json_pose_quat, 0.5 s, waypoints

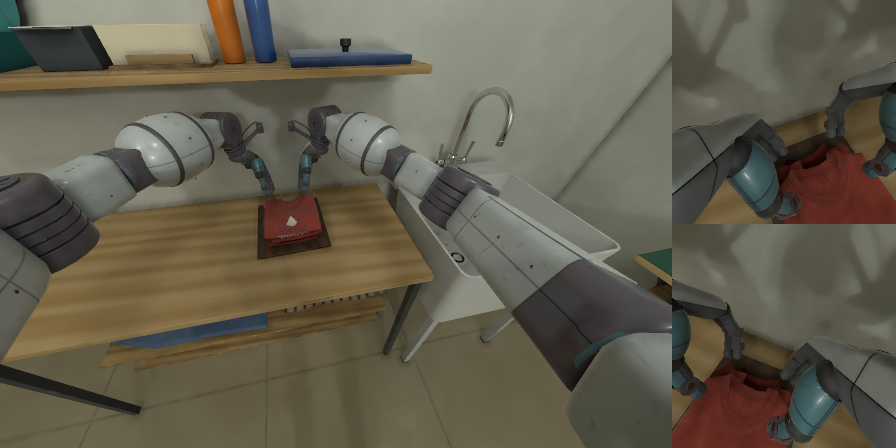R 944 -101 123, -36 31 -88, 92 -3 -39, 65, tips 21 15 153, 30 100 154, 6 100 154. L 952 28 126, -38 -27 -88, -92 4 39, 65, tips 21 -15 153, 30 -100 155, 6 -100 155. Base. Camera 218 -23 591, 71 -20 -68, -27 -96 0
{"right": {"position": [0.944, -0.101, 0.123], "rotation": [0.241, -0.717, -0.653, 0.031], "gripper": 0.065, "thumb": [0.021, 0.015, 0.153], "index": [0.030, 0.100, 0.154], "middle": [0.006, 0.100, 0.154]}, "left": {"position": [0.952, 0.028, 0.126], "rotation": [0.237, 0.692, -0.680, -0.044], "gripper": 0.065, "thumb": [0.021, -0.015, 0.153], "index": [0.030, -0.100, 0.155], "middle": [0.006, -0.100, 0.155]}, "base": [0.000, 0.000, 0.000]}

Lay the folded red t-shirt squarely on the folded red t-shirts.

{"right": {"position": [0.933, -0.103, 0.167], "rotation": [0.193, -0.718, -0.669, -0.019], "index": [0.030, 0.101, 0.154], "middle": [0.006, 0.101, 0.154]}, "left": {"position": [0.940, 0.030, 0.169], "rotation": [0.188, 0.694, -0.695, 0.009], "thumb": [0.022, -0.015, 0.154], "index": [0.030, -0.101, 0.155], "middle": [0.005, -0.101, 0.154]}}
